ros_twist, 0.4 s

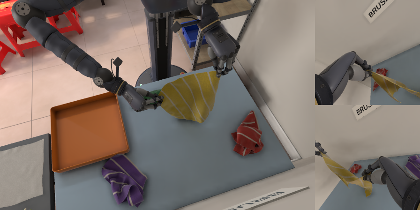R 500 -180 232, 1 88 -47, 100 2 6, 0, tips 14 42 126, 26 49 125, 9 54 127, -10 43 56, -22 42 50. L 527 26 351, 31 14 -94, -92 -21 -33, 0, tips 15 -39 125, 24 -49 125, 7 -49 126, -10 -43 56, -22 -42 51. Base. Camera 829 -262 847, -44 10 -89, 28 96 -3

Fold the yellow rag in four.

right_twist: {linear: {x: 0.000, y: -0.062, z: 0.058}, angular: {x: -0.57, y: -0.19, z: -0.18}}
right_gripper: {position: 0.000}
right_thumb: {thumb_x: 0.000, thumb_y: 0.000, thumb_z: 0.000}
right_index: {index_x: 0.000, index_y: 0.000, index_z: 0.000}
right_middle: {middle_x: 0.000, middle_y: 0.000, middle_z: 0.000}
right_ring: {ring_x: 0.000, ring_y: 0.000, ring_z: 0.000}
right_little: {little_x: 0.000, little_y: 0.000, little_z: 0.000}
left_twist: {linear: {x: -0.019, y: -0.020, z: -0.017}, angular: {x: -0.27, y: -0.06, z: -0.15}}
left_gripper: {position: 0.000}
left_thumb: {thumb_x: 0.000, thumb_y: 0.000, thumb_z: 0.000}
left_index: {index_x: 0.000, index_y: 0.000, index_z: 0.000}
left_middle: {middle_x: 0.000, middle_y: 0.000, middle_z: 0.000}
left_ring: {ring_x: 0.000, ring_y: 0.000, ring_z: 0.000}
left_little: {little_x: 0.000, little_y: 0.000, little_z: 0.000}
cmd_vel: {linear: {x: 0.000, y: 0.000}, angular: {z: 0.000}}
